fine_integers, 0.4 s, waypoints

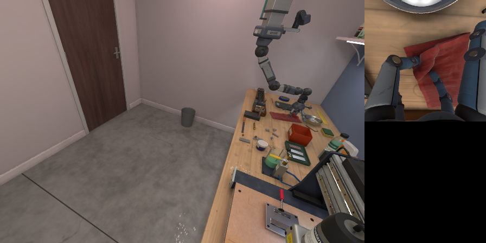R 445 -173 825, 0 0 -100, -92 -39 0, 34, tips 0 -25 146, 111 0 133, 0 25 145, -110 0 133. Base. Camera -706 -1451 1503, 5 83 -56, 100 1 10
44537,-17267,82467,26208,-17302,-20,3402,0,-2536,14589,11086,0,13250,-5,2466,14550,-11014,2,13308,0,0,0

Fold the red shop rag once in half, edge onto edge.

44040,-17388,83488,26276,-17189,-50,3573,0,-2624,14693,11538,0,12892,-6,2578,14708,-11617,2,12770,10,53,-3
